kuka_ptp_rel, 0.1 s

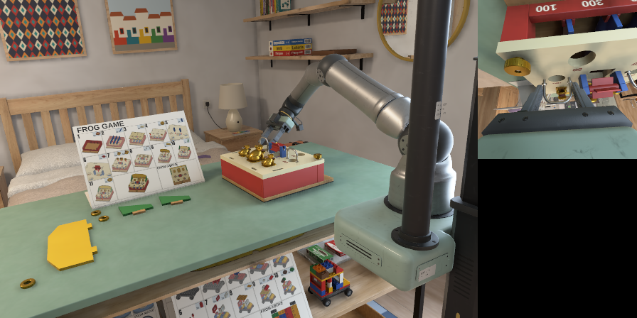R joints 1 61 -17 58 60 88 57, 699 51 129, -7 74 -67, -100 -7 3, 58. Torso joints 506. Base. Camera -525 755 502, 86 -41 -29, -45 -89 -7

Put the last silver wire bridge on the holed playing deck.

PTP_REL {A1 -0.04, A2 0.09, A3 0.04, A4 0.10, A5 0.02, A6 -0.16, A7 -0.11}
GRIP(46.2)
